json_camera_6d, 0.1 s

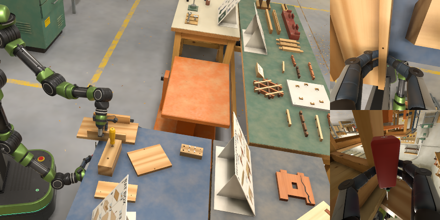R -405 300 1955, 62 -58 54, -79 -43 44, 35, tips 0 -24 143, 12 28 147, -12 28 147. L -336 127 1795, -7 68 73, -11 72 -68, 9, tips 0 10 143, 12 -16 146, -12 -16 147. Base. Camera 2108, 9 -76 -64
{"right": {"position": [-0.405, 0.300, 1.955], "rotation": [0.022, 0.694, 0.719, -0.786, -0.432, 0.442], "gripper": 0.035, "thumb": [0.000, -0.024, 0.143], "index": [0.012, 0.028, 0.147], "middle": [-0.012, 0.028, 0.147]}, "left": {"position": [-0.336, 0.127, 1.795], "rotation": [0.992, 0.126, -0.028, -0.110, 0.720, -0.685], "gripper": 0.009, "thumb": [0.000, 0.010, 0.143], "index": [0.012, -0.016, 0.146], "middle": [-0.012, -0.016, 0.147]}, "base": [0.000, 0.000, 0.000]}

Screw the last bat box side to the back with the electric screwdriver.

{"right": {"position": [-0.405, 0.300, 1.954], "rotation": [0.022, 0.694, 0.720, -0.786, -0.433, 0.442], "gripper": 0.020, "thumb": [0.000, 0.007, 0.129], "index": [0.012, -0.002, 0.136], "middle": [-0.012, -0.002, 0.136]}, "left": {"position": [-0.338, 0.132, 1.790], "rotation": [0.986, 0.154, -0.060, -0.153, 0.714, -0.683], "gripper": 0.000, "thumb": [0.000, -0.019, 0.125], "index": [0.012, 0.013, 0.132], "middle": [-0.012, 0.014, 0.133]}, "base": [0.000, 0.000, 0.000]}
